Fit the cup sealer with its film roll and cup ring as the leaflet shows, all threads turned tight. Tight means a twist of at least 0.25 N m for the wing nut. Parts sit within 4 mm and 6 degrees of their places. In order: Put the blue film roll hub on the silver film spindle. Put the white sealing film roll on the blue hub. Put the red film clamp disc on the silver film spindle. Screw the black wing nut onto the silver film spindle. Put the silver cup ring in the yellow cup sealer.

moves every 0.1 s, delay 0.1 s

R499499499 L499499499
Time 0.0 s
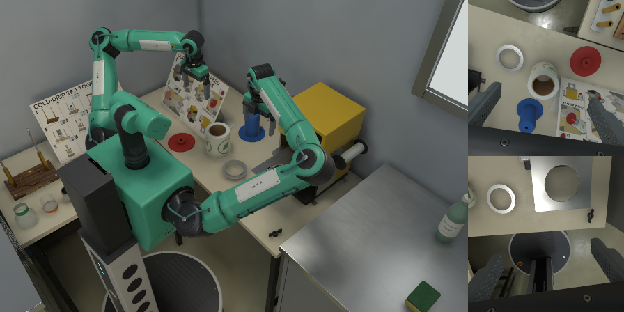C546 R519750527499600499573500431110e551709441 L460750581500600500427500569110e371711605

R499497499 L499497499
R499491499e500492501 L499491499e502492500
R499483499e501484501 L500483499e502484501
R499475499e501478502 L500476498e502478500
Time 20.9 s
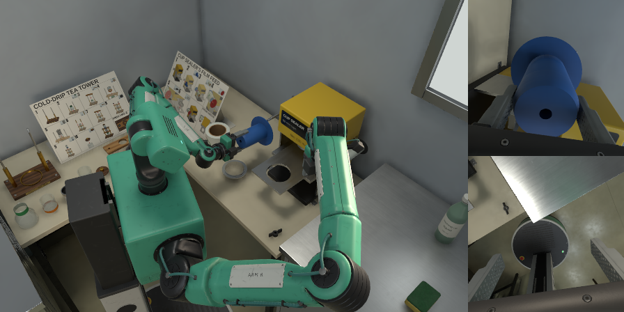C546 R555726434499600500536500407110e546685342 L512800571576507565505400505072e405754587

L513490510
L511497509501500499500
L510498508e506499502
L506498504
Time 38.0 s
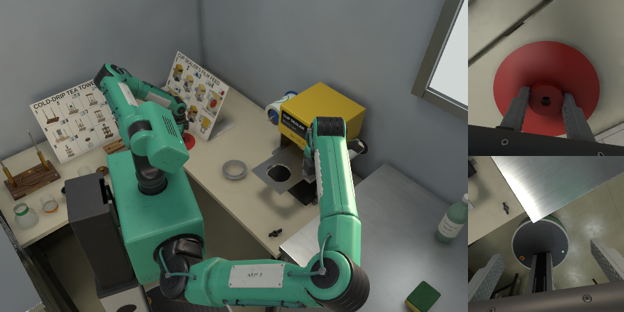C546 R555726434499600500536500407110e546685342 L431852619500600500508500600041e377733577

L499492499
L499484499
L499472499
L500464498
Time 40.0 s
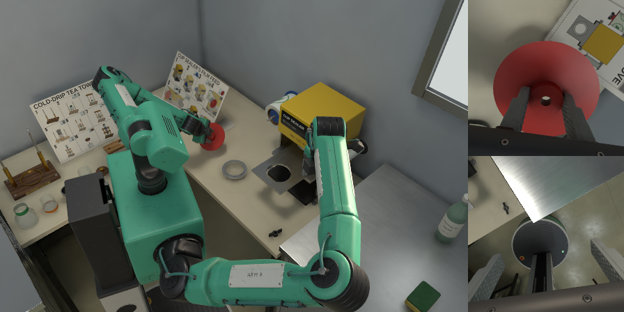C546 R555726434499600500536500407110e546685342 L476831603541571557522431569041e381738580

L563481478527512486500
L562482477527512486500
L562483475527511486500
L560483475527511486500
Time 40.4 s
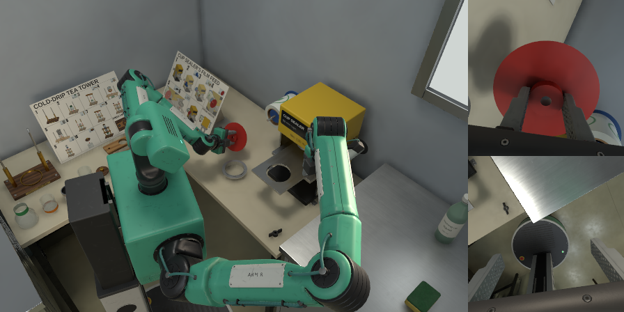C546 R555726434499600499536500407110e546685342 L503824593563535569514407534041e405750587

L553484477524510488500e556525504
L543487480519509490500
L526491487512505493500
L510496494505502497500
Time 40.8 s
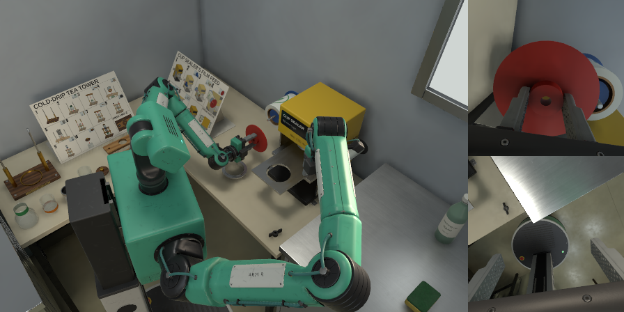C546 R555726434499600499536500407110e546685342 L525819584576502565501400502041e424759588

hold
hold
hold
hold
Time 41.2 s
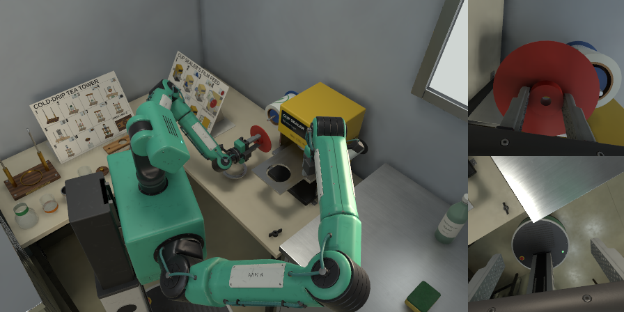C546 R555726434499600500536500407110e546685342 L526819583576500565500400500041e424759588

hold
L500499500
hold
hold
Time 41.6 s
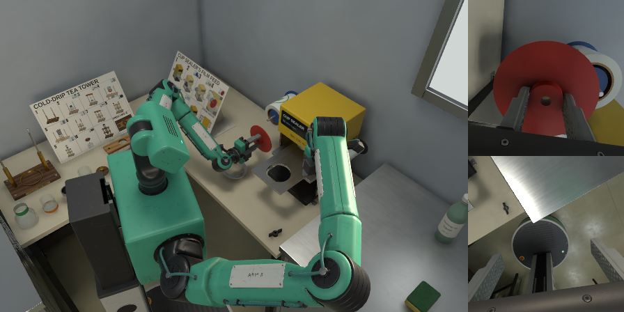C546 R555726434499600500536500407110e546685342 L526819584576500565500400500041e424759588

L500486500
L502473500
L503463501
L503460501
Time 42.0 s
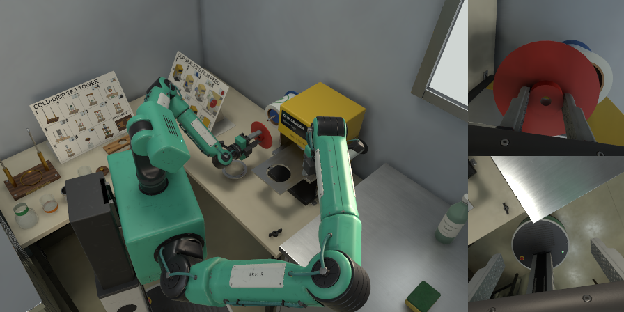C546 R555726434499600500536500407110e546685342 L527810584576500565500400500041e420755588

L506461503
L508466505
L509479507
L510491507e506496501
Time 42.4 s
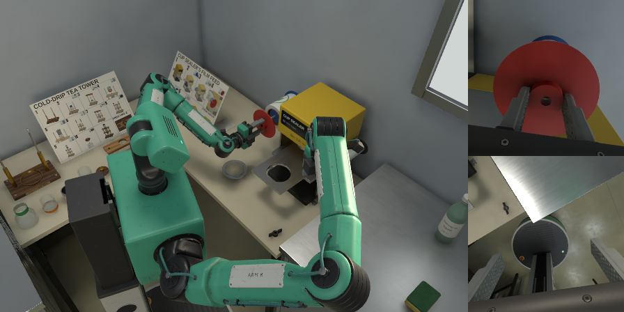C546 R555726434499600500536500407110e546685342 L530797587576500565500400500041e416752589

L509498507
L509498506
L509498507
L511498508
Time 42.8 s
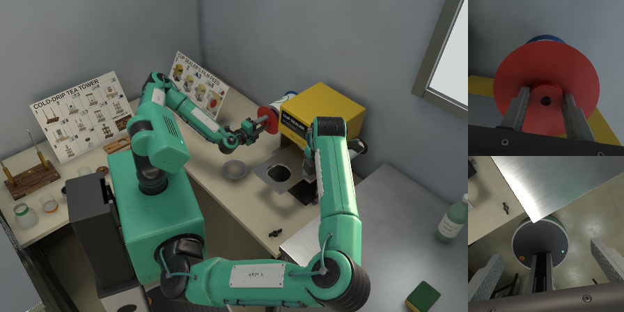C546 R555726434499600500536500407110e546685342 L534796590576500565500400500041e419751589

L511498509
L511499508
L509499507
L507499505
